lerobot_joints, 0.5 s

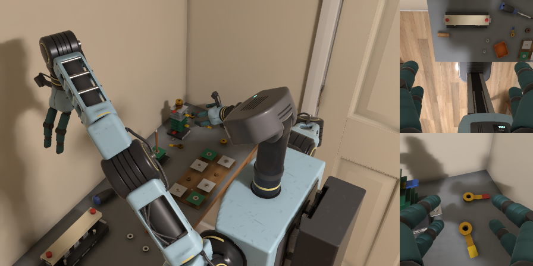R joints 4 65 -15 71 49 -13 111, 566 -619 57, 83 -24 -51, -28 -96 0, 61, tips 19 -39 131, 19 38 131, -19 38 131, -19 -38 131. L joints 144 2 -138 39 -26 111 -65, 506 118 513, 0 0 -100, 0 -100 0, 112, tips 19 66 131, 19 -66 131, -19 -66 131, -19 66 131. Torso joints 705. Base. Camera -214 786 1302, 38 -67 -64, -86 -51 3
{"right_j1.pos": 3.7, "right_j2.pos": 64.8, "right_j3.pos": -15.1, "right_j4.pos": 71.1, "right_j5.pos": 49.2, "right_j6.pos": -13.4, "right_j7.pos": 111.5, "right_grip.pos": 54, "right_thumb_x.pos": 18.6, "right_thumb_y.pos": -38.7, "right_thumb_z.pos": 131.1, "right_index_x.pos": 18.6, "right_index_y.pos": 38.2, "right_index_z.pos": 131.0, "right_middle_x.pos": -18.6, "right_middle_y.pos": 38.4, "right_middle_z.pos": 131.0, "right_ring_x.pos": -18.6, "right_ring_y.pos": -38.4, "right_ring_z.pos": 131.3, "left_j1.pos": 144.0, "left_j2.pos": 1.9, "left_j3.pos": -138.3, "left_j4.pos": 39.4, "left_j5.pos": -26.1, "left_j6.pos": 110.8, "left_j7.pos": -64.9, "left_grip.pos": 100, "left_thumb_x.pos": 18.6, "left_thumb_y.pos": 66.1, "left_thumb_z.pos": 131.0, "left_index_x.pos": 18.6, "left_index_y.pos": -66.1, "left_index_z.pos": 131.0, "left_middle_x.pos": -18.6, "left_middle_y.pos": -66.1, "left_middle_z.pos": 131.0, "left_ring_x.pos": -18.6, "left_ring_y.pos": 66.1, "left_ring_z.pos": 131.0, "t1.pos": 705.2, "forward.pos": 0.0, "left.pos": 0.0, "turn_left.pos": 0.0}

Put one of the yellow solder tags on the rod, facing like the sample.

{"right_j1.pos": 7.5, "right_j2.pos": 63.8, "right_j3.pos": -18.6, "right_j4.pos": 68.2, "right_j5.pos": 51.2, "right_j6.pos": -12.7, "right_j7.pos": 109.0, "right_grip.pos": 52, "right_thumb_x.pos": 18.6, "right_thumb_y.pos": -35.8, "right_thumb_z.pos": 131.1, "right_index_x.pos": 18.6, "right_index_y.pos": 35.4, "right_index_z.pos": 131.0, "right_middle_x.pos": -18.6, "right_middle_y.pos": 35.5, "right_middle_z.pos": 131.0, "right_ring_x.pos": -18.6, "right_ring_y.pos": -35.6, "right_ring_z.pos": 131.3, "left_j1.pos": 144.0, "left_j2.pos": 1.8, "left_j3.pos": -138.3, "left_j4.pos": 39.3, "left_j5.pos": -26.1, "left_j6.pos": 110.9, "left_j7.pos": -64.9, "left_grip.pos": 100, "left_thumb_x.pos": 18.6, "left_thumb_y.pos": 66.1, "left_thumb_z.pos": 131.0, "left_index_x.pos": 18.6, "left_index_y.pos": -66.1, "left_index_z.pos": 131.0, "left_middle_x.pos": -18.6, "left_middle_y.pos": -66.1, "left_middle_z.pos": 131.0, "left_ring_x.pos": -18.6, "left_ring_y.pos": 66.1, "left_ring_z.pos": 131.0, "t1.pos": 705.2, "forward.pos": 0.1, "left.pos": 0.0, "turn_left.pos": 0.0}
